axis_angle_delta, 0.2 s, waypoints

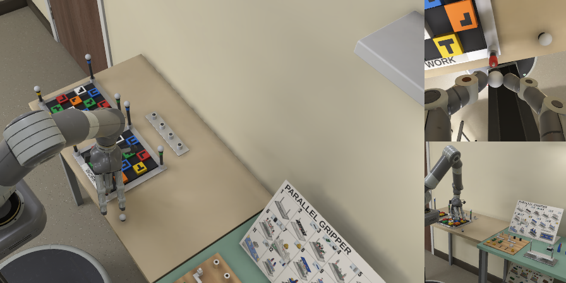R 375 -42 110, -18 1 -98, -33 -94 5, 19, tips 0 -22 176, 30 115 164, 0 21 178, -30 120 161. Base. Camera 18 -880 1476, 43 43 -79, 75 -66 5

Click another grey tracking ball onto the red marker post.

position: 0.0 0.0 -0.3; rotation: 0.84 -0.07 0.54 0.2; gripper: 0.4; thumb: 0.0 0.2 -0.1; index: 0.0 0.0 0.0; middle: 0.0 -0.2 0.0; ring: 0.0 0.0 0.0
base: 0.0 0.0 0.0
